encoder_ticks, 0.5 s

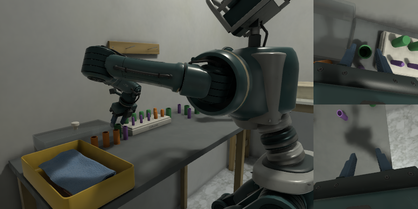R joints -4 91 26 128 -85 95 38, 352 -370 183, 24 0 -97, 1 -100 0, 47. L joints 106 42 -119 107 -119 57 78, 557 188 69, 57 0 -82, 1 -100 1, 47. Torso joints 288. Base. Camera -237 741 345, 68 -70 -20, -72 -69 -2
2000,3083,2342,3499,1084,3132,2476,47,3256,2530,698,3269,690,2698,2934,47,288,0,0,2048

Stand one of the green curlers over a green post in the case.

2000,3082,2342,3499,1084,3132,2476,47,3234,2528,695,3263,665,2688,2947,47,288,0,0,2048
